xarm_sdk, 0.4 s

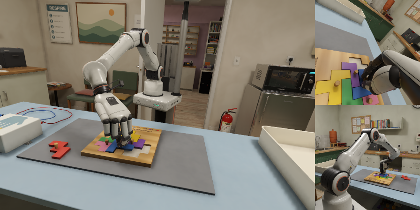R 719 240 55, -1 5 -100, 28 96 5, 3, tips 21 55 177, 34 80 179, 9 78 178, -14 58 87, -30 57 78. Base. Camera 1150 615 404, -84 -43 -32, -48 88 7
arm.set_servo_cartesian([719.4, 239.8, 54.8, 177.3, -1.2, 163.7])
arm.set_gripper_position(19)
arm.move_thumb(21.0, 54.9, 177.1)
arm.move_index(33.9, 80.2, 178.9)
arm.move_middle(8.7, 78.0, 177.5)
arm.move_ring(-14.4, 57.6, 86.9)
arm.move_little(-30.5, 56.8, 78.4)
base.move(0.0, 0.0, 0.0)

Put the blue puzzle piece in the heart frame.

arm.set_servo_cartesian([719.5, 242.0, 49.3, 180.5, -0.9, 163.6])
arm.set_gripper_position(0)
arm.move_thumb(22.5, 60.0, 175.5)
arm.move_index(32.9, 75.5, 177.2)
arm.move_middle(8.6, 76.9, 177.0)
arm.move_ring(-14.7, 57.9, 86.5)
arm.move_little(-30.0, 56.7, 78.6)
base.move(0.0, -0.1, 0.0)
